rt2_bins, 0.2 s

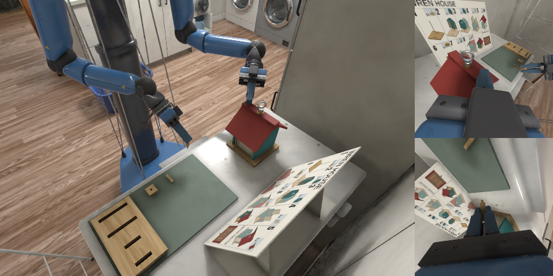R 444 -89 960, 76 13 -64, -62 42 -66, 11. L 524 143 1053, 53 -77 -35, -83 -56 -1, 0. Base. Camera 903 -462 1605, -47 49 -74, 71 71 2

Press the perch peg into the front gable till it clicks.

0 125 154 127 98 117 163 255 128 128 128 128 128 128 255 128 128 128
